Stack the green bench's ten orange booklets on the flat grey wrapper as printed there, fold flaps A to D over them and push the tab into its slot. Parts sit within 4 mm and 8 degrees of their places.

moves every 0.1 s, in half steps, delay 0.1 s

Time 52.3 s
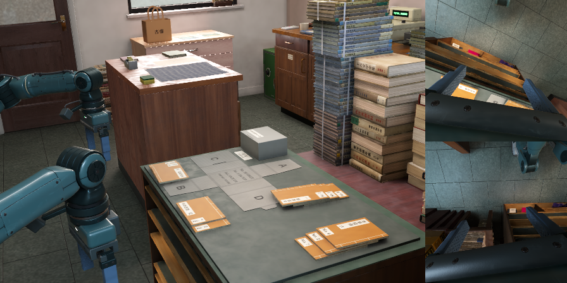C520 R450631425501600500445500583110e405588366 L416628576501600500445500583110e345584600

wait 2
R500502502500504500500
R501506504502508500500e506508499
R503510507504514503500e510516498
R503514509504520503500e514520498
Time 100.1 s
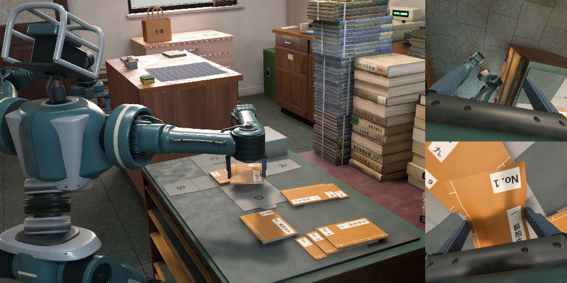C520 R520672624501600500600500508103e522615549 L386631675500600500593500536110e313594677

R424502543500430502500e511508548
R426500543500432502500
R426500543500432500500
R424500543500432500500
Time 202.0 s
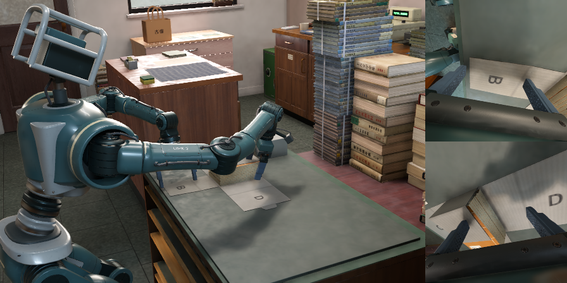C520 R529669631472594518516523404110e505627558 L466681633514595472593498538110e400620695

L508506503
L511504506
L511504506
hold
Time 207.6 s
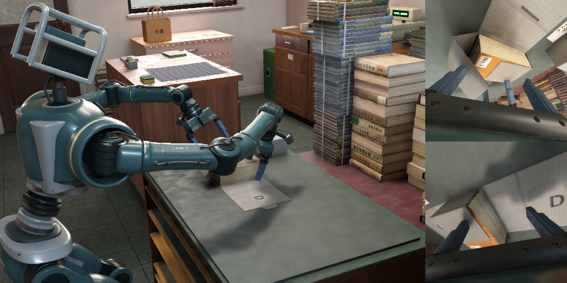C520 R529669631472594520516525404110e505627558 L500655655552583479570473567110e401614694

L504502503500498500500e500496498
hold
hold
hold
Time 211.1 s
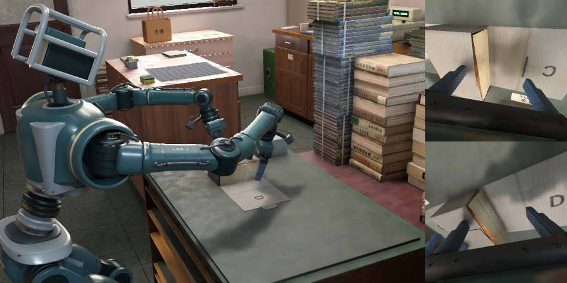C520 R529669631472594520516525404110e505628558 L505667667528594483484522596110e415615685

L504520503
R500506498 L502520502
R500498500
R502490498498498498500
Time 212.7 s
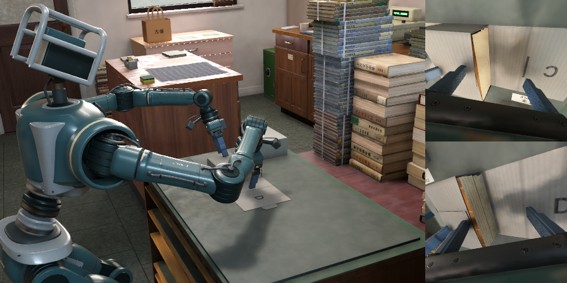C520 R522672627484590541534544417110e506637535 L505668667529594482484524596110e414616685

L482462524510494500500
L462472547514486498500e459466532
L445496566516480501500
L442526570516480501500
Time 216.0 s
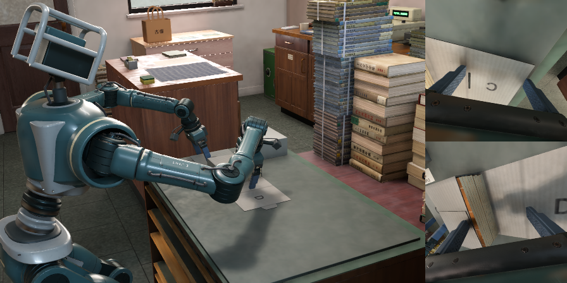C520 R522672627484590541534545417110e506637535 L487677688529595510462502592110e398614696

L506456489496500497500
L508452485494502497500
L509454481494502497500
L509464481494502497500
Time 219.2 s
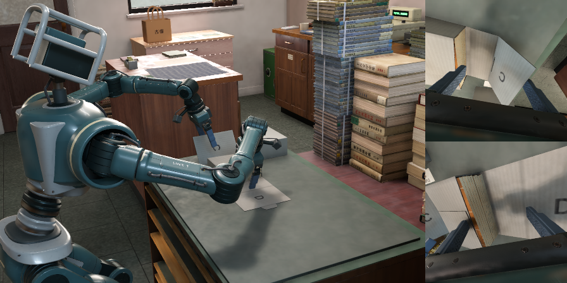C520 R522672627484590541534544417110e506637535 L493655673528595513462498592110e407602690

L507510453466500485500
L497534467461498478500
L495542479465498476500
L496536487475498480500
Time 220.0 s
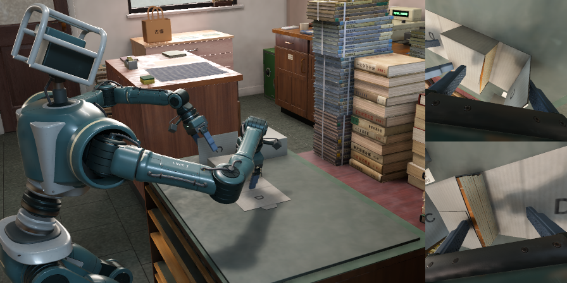C520 R522672627484590541534544417110e506637535 L493661662548586484466535587110e396614697

L513460455498514490500
L513464443504522488500
L510472437510528487500
L506486448510524489500
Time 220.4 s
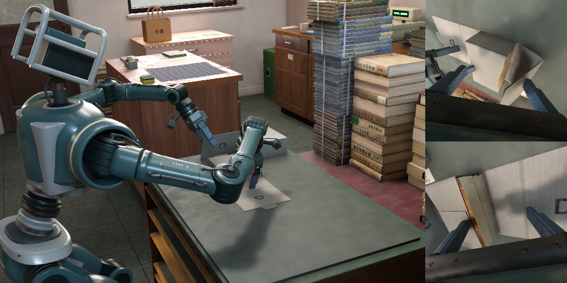C520 R522672627484590541534545417110e506637535 L496653651552583479482535592110e399611695

L505496466505516493500
L502500484501508496500
hold
L502502500500500500500
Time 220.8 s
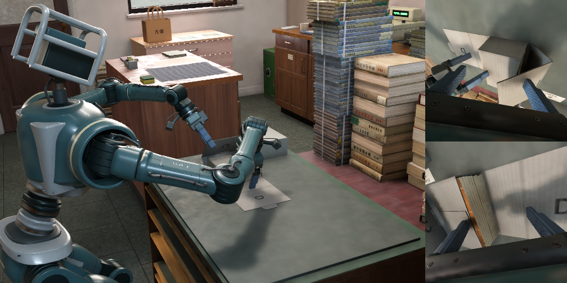C520 R522672627484590541534544417110e506637535 L496652646554581477490533594110e400611695

L502502500
hold
L501502496502504498500
L502500488505508497500
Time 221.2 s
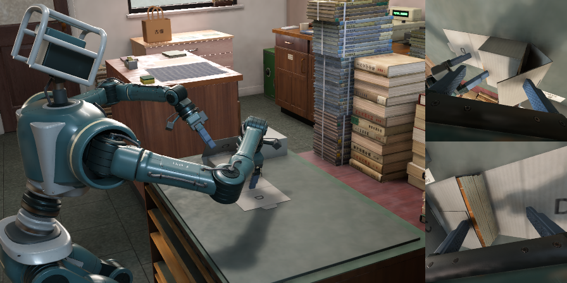C520 R522672627484590541534544417110e506637535 L496652646554581477491532594110e401611695

L502500476509516493500
L501502466514524490500
R500516500498500500500 L501508458518528491500
R500516500502500502500 L501514456522530491500
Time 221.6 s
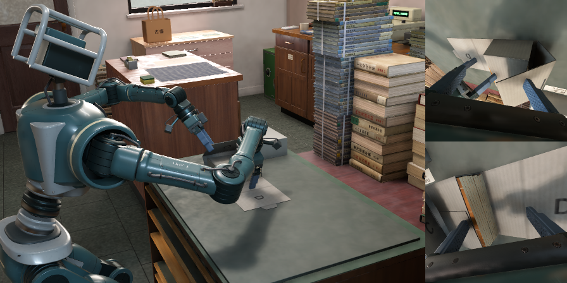C520 R522672627484589542534545418110e506637534 L496653639555580477508522597110e403611693

R498518502507500505500 L502518464520528491500
R498520502513500506500 L500518474517524495500e513496492
R498518502511500506500e494518487 L499514484510516498500e509494493
R498514500507500505500 L500508488507510497500
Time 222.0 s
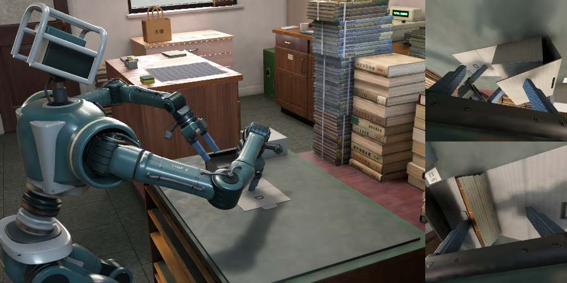C520 R522673627480583552532555423110e505640531 L496656633555581478526509596110e407610691

R501508496515500508500
R501500492526498512500 L502502500
R502498490532498515500 L502504498502502500500
R504500490530500515500 L501510496506504501500
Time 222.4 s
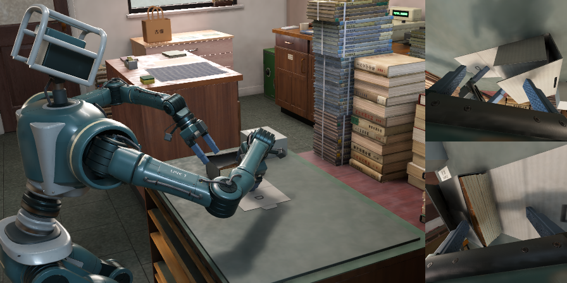C520 R523671626474572564528569433109e503644525 L496657632555581478528507596110e407611691

R503502492524500512500 L499516494512510500500
R501506494517500509500 L499522492516514501500
R500508498 L499526492516514501500
L499526494514512502500
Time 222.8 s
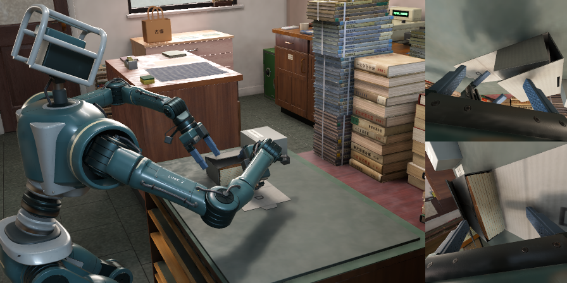C520 R523670624471562573524578443109e501647521 L496661631553583483536497593110e409610689

L498524498510508502500
L498522500
L500514500502502500500
hold
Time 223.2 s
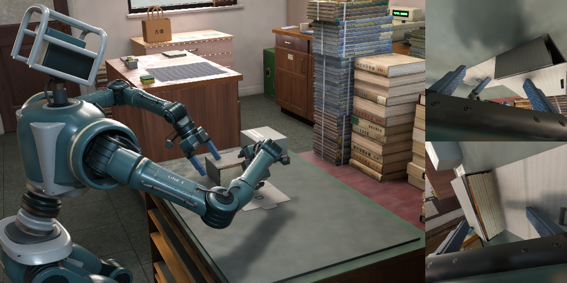C520 R523670624471562573524578443109e501647521 L495664630553584485540491591110e411611688

hold
L500506500
hold
R497514504496500501500 L500500500
R497516506488500498500 L500496500
R494518509479500493500 L503496496
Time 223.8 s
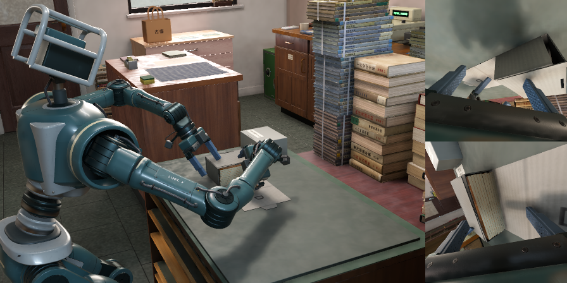C520 R523670624471564571525577441109e502646522 L495664630552584485540491591110e411611688

R494520513469500489500 L503500494
R494518513463500488500 L503506494
R494516511465500488500 L502510498
R497510508475500490500
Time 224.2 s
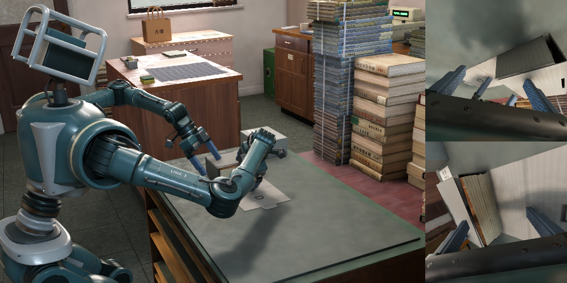C520 R522672627478581555531559426110e505641530 L496664630552584485540492591110e411611688

R499504504485500494500
R499508504490500496500 L500496498498500502500
L502484500496500501460
L502478510493498503460
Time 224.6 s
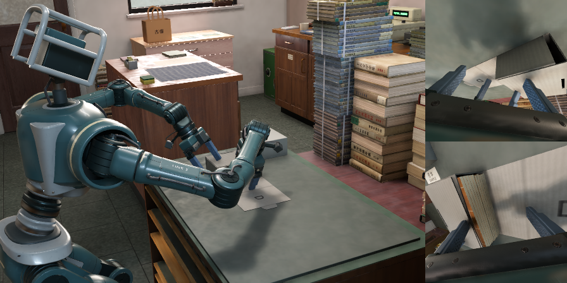C520 R522672627481586547533551421110e506639532 L496663629552584485539492592110e411611688

L502480525487494506460
L504488539480490509460
L504496549474486510462e473512520
L503502555470484509500
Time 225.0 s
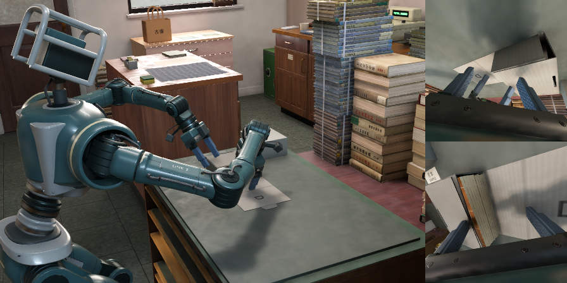C520 R522672627481586548533551421110e506639532 L496660635549585478534504594074e407612691

L503502555469484507500
L503502555469486505500
L505500556469486503500
L504500551471486502500
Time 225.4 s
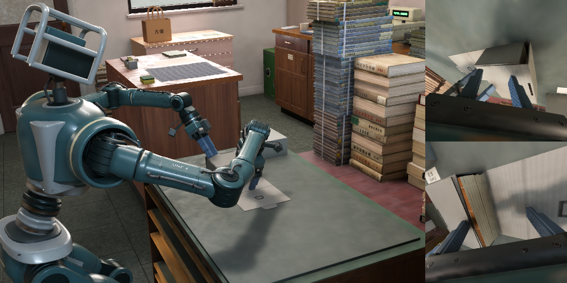C520 R522672627481586548533551421110e506638532 L497660647548580465523528593050e400618695

L503502545476486500500
L503502533482490499500
L503502519488494498500
L503510507494498499500
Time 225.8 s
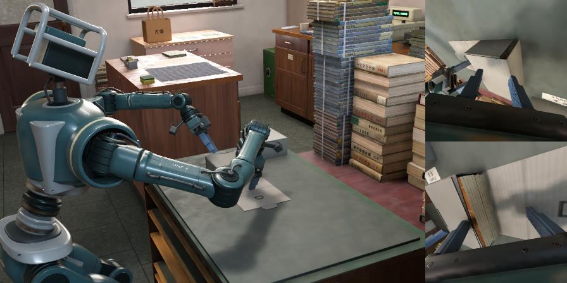C520 R522672627481586548533551421110e506638532 L497660656552574456515543589050e395623697

L502524500
L503532496
R497508504 L503532494
R500502500 L503526494
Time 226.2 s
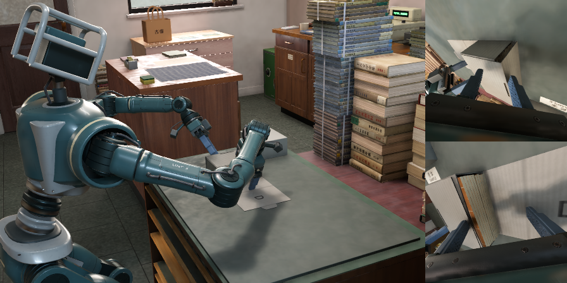C520 R522672627481586548533551421110e506638532 L498664656552573455515544589050e396625696

R501492494496500499460 L501524494
R508480477492500501460
R519468458486500500460 L501516496
R529470434476500498460
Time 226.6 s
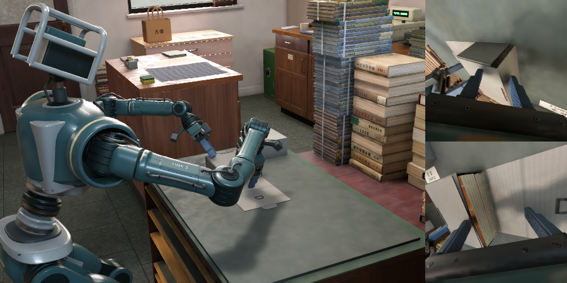C520 R523669624481588544533548419095e506635531 L498666655553572455515545588050e395627696

R533480418468500497460
R535498408464498498500
R534514410464496500500
R533532418468496499500
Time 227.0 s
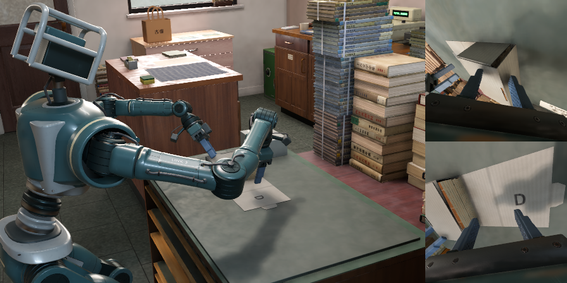C520 R530666606482596523534528410059e508629527 L498666655553572454515545588050e395627696

R527542429472496498500
R521546441476496498500
R520542450478498501500
R516530464484498499500
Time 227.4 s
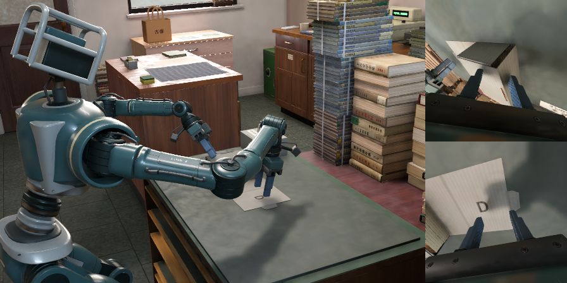C520 R535675591482598503537509408050e507630526 L498666655553572454515545588050e395627696

R509518479492498499500
R506508489
R503504496498500500500
hold
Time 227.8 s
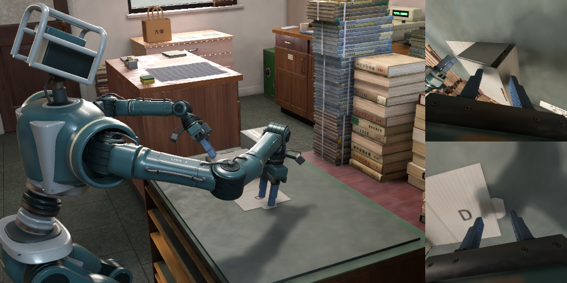C520 R537678587483598497538504408050e507630525 L498666655553572454515545588050e395627696

hold
hold
hold
R499500504
hold
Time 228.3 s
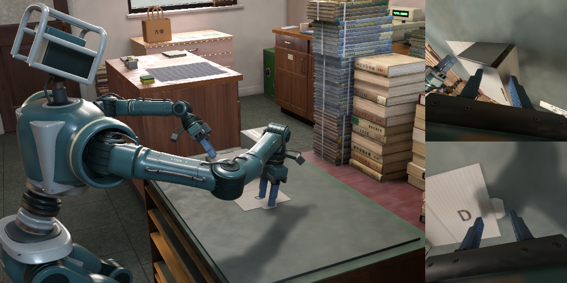C520 R537678587483598496538503407050e507630525 L498666655553572454515545588050e395627696

hold
hold
R504508503
R504514503502500500500
R504518503
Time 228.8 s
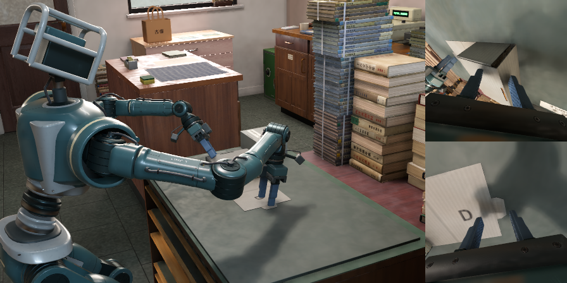C520 R537679588483598497538503408050e507630526 L498666655553572454515545588050e395627696

R502518502502500502500
R502516502
R500512502
R499508506
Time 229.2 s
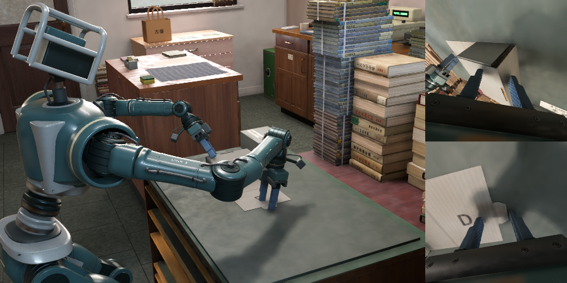C520 R537682588482598498538505408050e507631526 L498666655553572454515545588050e396627696

R496506510
R496506512
hold
R497504506
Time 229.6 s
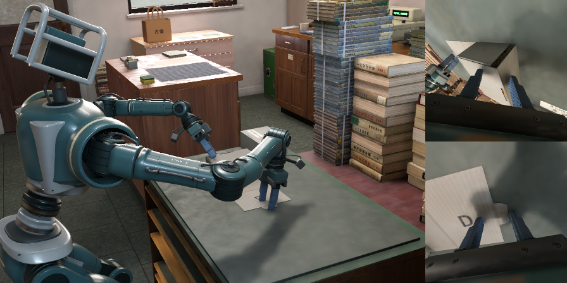C520 R537682589482598497538504407050e507631527 L498666655553572454515545588050e396627696

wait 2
R497504506
R497502506500500500500
R497500508496500499500
R497498508490500496500
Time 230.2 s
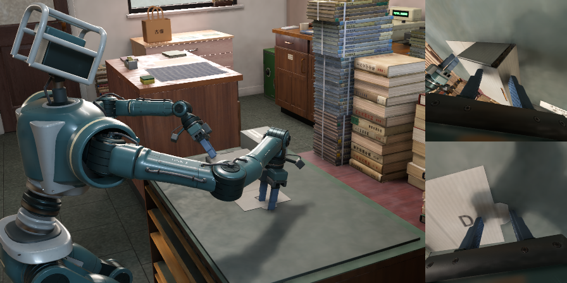C520 R537682589483598496538503407051e507631528 L498666655553572454515545588050e396627696

R497498508485498494500
R497498508483498493500
R497498508488500496500
hold
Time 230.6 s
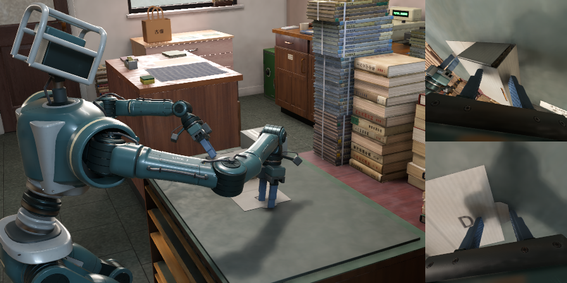C520 R537681589488598485538490408050e508630532 L498666655553572454515545588050e396627696

R500504500510500504500
R503504494521498509500
R503508492521500509500
R503508496513500506500
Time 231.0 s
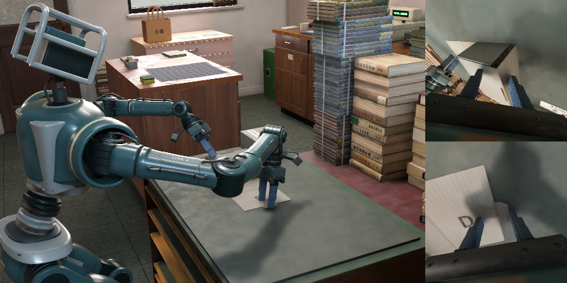C520 R537681589484598493538499408050e507631527 L498666655553572454515545588050e395627696

R499506504508500503500
R496504510
R496502510496500499500
R497500508492500497500
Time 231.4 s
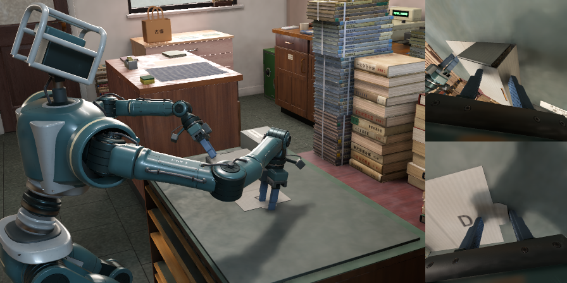C520 R537682589483598497538504407051e507631527 L498666655553572454515545588050e396627696

R497498508487500494500
R496498510479498493500
R496496512477500490500
R496496514479500491500
